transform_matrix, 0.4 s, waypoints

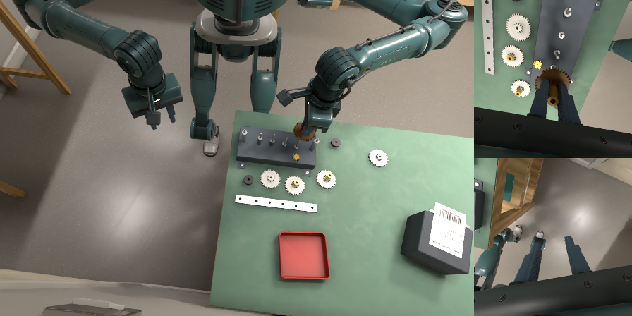R 460 -172 161, 1 0 -100, 48 -88 1, 37. L 448 186 143, 1 0 -100, -100 8 0, 15. Base. Camera 815 -4 735, -42 3 -91, -4 100 5
right matrix: 0.878 0.478 0.009 0.460 0.478 -0.878 -0.003 -0.172 0.007 0.007 -1.000 0.161; gripper: 0.037
left matrix: -0.075 -0.997 0.005 0.448 -0.997 0.075 0.005 0.186 -0.005 -0.005 -1.000 0.143; gripper: 0.015
base: 0.000 0.000 0.000

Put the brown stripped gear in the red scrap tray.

left matrix: -0.074 -0.997 0.004 0.447 -0.997 0.074 -0.002 0.186 0.002 -0.005 -1.000 0.143; gripper: 0.010
base: -0.002 0.001 -0.088
